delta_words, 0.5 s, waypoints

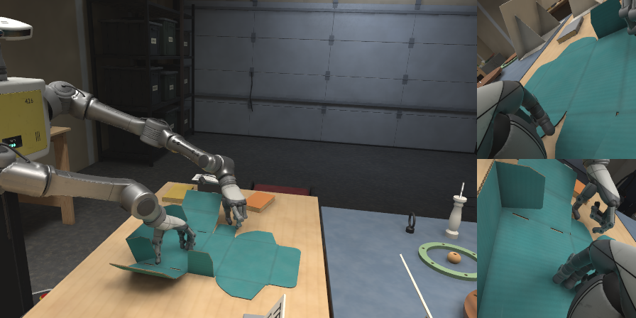R -180 583 946, 1 100 1, 66 -1 75, 88, tips 10 -2 134, 24 101 136, 6 104 135, -12 105 131. L 6 592 1139, 9 98 -18, -44 21 87, 28, tips 15 -20 122, 16 -81 124, 7 -47 80, -11 -44 71. Base. Camera 601, 1 29 96, 100 -4 0

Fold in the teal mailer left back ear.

R left 2 down 12 near 1 tipleft 1 close 2t500502500i500502500m500499500r500500500 L left 2 down 1 near 10 tipaway 0 open 1t500500500i500500500m500500500r500500500 B500500500
